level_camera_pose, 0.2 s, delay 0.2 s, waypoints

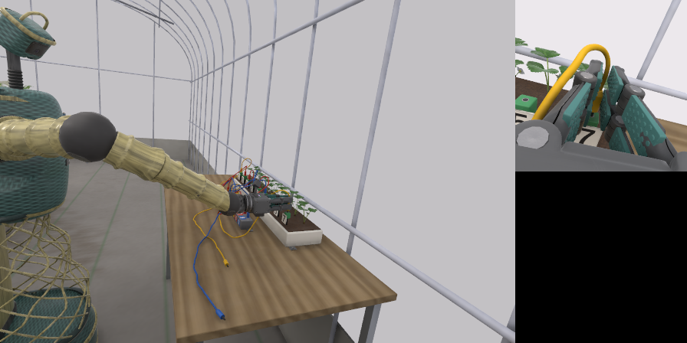R 147 340 986, 94 1 35, 35 0 -94, 10. Base. Camera 498, 2 23 97, 100 -10 0
R537585496594501535535500406010 B500500500

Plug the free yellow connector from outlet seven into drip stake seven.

R536588496594500535535500406000
